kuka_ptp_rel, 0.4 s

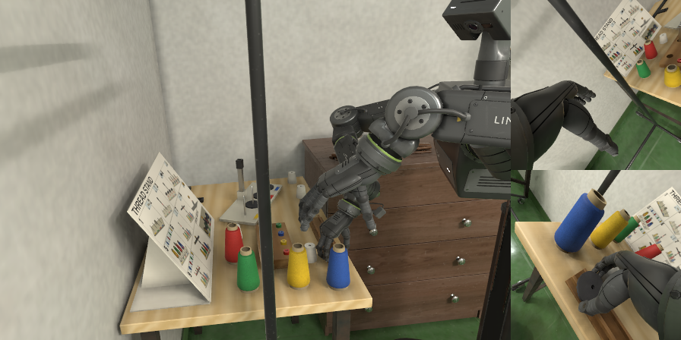R joints 78 17 -114 116 26 -61 83, 384 67 24, 1 0 -100, 77 64 1, 53, tips 13 5 105, 20 70 106, 6 71 105, -8 34 56, -18 33 50. L joints 52 118 -41 127 100 -57 20, 370 422 317, 0 0 -100, -100 0 0, 81, tips 13 10 103, 18 -89 104, 3 -90 105, -11 -90 102, -24 -88 86. Torso joints 681. Base. Camera 358 949 605, 24 -90 -35, -97 -24 -6

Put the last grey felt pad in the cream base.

R: PTP_REL {A1 6.22, A2 2.53, A3 3.23, A4 4.13, A5 7.59, A6 -1.31, A7 -1.96}
R: GRIP(35.9)
R: SET_thumb({thumb_x -0.1, thumb_y 7.3, thumb_z 0.0})
R: SET_index({index_x 0.0, index_y 0.1, index_z -0.5})
R: SET_middle({middle_x -0.4, middle_y -2.5, middle_z 0.1})
R: SET_ring({ring_x 0.0, ring_y 0.1, ring_z -2.0})
R: SET_little({little_x -0.2, little_y 0.0, little_z -2.0})
L: PTP_REL {A1 0.00, A2 0.00, A3 0.05, A4 0.01, A5 0.01, A6 -0.04, A7 0.02}
